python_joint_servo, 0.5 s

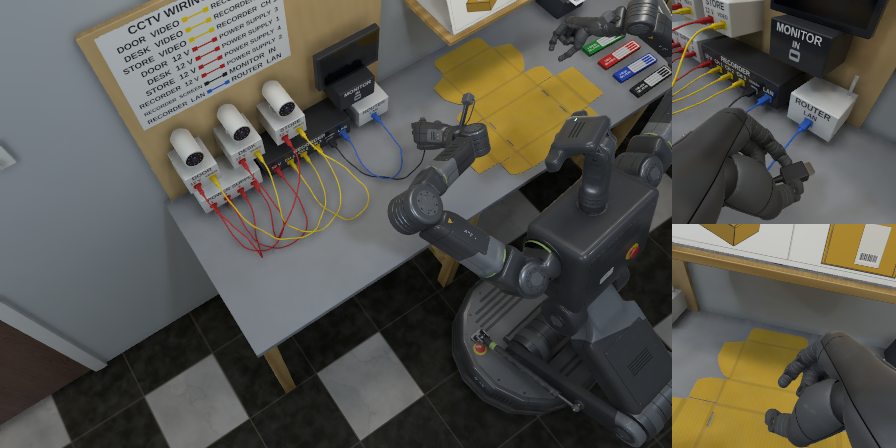R joints 152 76 -85 112 -78 87 -114, 462 -297 1055, 12 46 -88, 97 -25 0, 14, tips 15 26 125, 15 67 125, 6 43 74, -10 40 66, -21 39 60. L joints 144 29 -112 119 -120 79 -22, 590 65 918, 53 -43 -73, -65 -76 -2, 7, tips 17 -31 124, 16 -61 125, 7 -45 62, -10 -43 56, -22 -42 51. Torso joints 100. Base. Camera -23 859 2246, 36 -27 -89, -65 -76 -3
right.servo_j([2.653, 1.319, -1.485, 1.956, -1.361, 1.524, -1.996])
right.gripper.move(0.014)
right.move_thumb(0.015, 0.026, 0.125)
right.move_index(0.015, 0.067, 0.125)
right.move_middle(0.006, 0.043, 0.074)
right.move_ring(-0.010, 0.040, 0.066)
right.move_little(-0.021, 0.039, 0.060)
left.servo_j([2.515, 0.500, -1.951, 2.071, -2.086, 1.378, -0.381])
left.gripper.move(0.007)
left.move_thumb(0.017, -0.031, 0.124)
left.move_index(0.016, -0.061, 0.125)
left.move_middle(0.007, -0.045, 0.062)
left.move_ring(-0.010, -0.043, 0.056)
left.move_little(-0.022, -0.042, 0.051)
torso.move(0.100)
base.move(0.000, 0.000, 0.000)

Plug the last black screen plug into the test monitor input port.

right.move_thumb(0.014, 0.026, 0.124)
left.servo_j([2.565, 0.473, -1.955, 1.965, -1.960, 1.616, -0.251])
left.gripper.move(0.000)
left.move_thumb(0.017, -0.043, 0.121)
left.move_index(0.018, -0.049, 0.122)
left.move_middle(0.007, -0.045, 0.063)
